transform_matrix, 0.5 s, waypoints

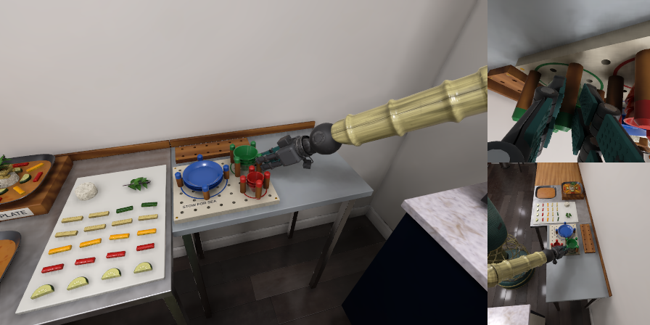R 743 -123 60, 44 62 -65, -82 57 0, 19. Base. Head -4 39. Camera 136 -7 551, 78 -5 -63, -7 -100 0
matrix: -0.367 -0.821 0.438 0.743 -0.532 0.571 0.625 -0.123 -0.763 -0.004 -0.646 0.060; gripper: 0.019
base: 0.000 0.000 0.000
head: -0.070 0.681

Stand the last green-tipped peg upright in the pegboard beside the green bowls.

matrix: -0.367 -0.821 0.437 0.744 -0.531 0.571 0.626 -0.123 -0.764 -0.002 -0.646 0.060; gripper: 0.029
